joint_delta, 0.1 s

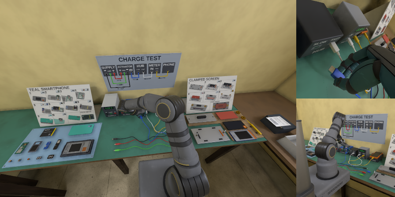R joints -8 42 35 94 -59 79 137, 469 158 65, 0 0 -100, 33 -94 0, 10, tips 14 27 104, 20 50 105, 5 50 105. Torso joints 514. Base. Head -6 44. Camera 22 151 690, 71 -7 -70, -10 -99 0

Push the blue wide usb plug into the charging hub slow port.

R477559476405529552533490t504527488i497487494m499488494
